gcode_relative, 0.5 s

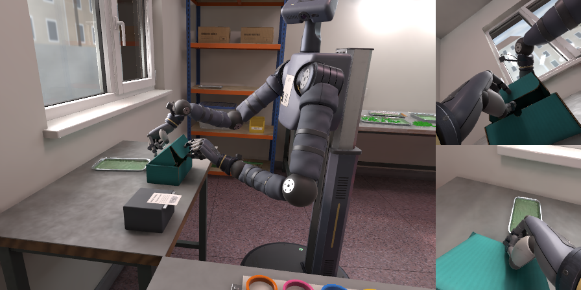R 631 21 84, -5 51 -86, 98 -13 -13, 0, tips 21 44 80, 17 47 124, 6 43 74, -10 40 66, -23 39 59. L 497 45 111, 92 -28 -27, -27 3 -96, 10, tips 15 -30 124, 16 -65 125, 6 -44 64, -10 -42 57, -22 -41 52. Base. Camera 368 1098 467, 1 -95 -30, -100 -2 2

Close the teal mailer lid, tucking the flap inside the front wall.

T1 G91 G1 X-0.4 Y-0.6 Z0.6 A-0.8 B-5.8 C0.0 S0.0
T1 M100 (index) -0.6 -1.4 0.2
T2 G91 G1 X0.4 Y-0.1 Z-14.4 A1.6 B11.7 C0.0 S18.7
T2 M100 (thumb) 0.1 2.9 0.3
T2 M100 (index) -1.1 -8.7 -0.3
T2 M100 (middle) 0.1 0.4 4.4
T2 M100 (ring) 0.2 0.7 4.5
T2 M100 (little) 0.3 1.4 4.2
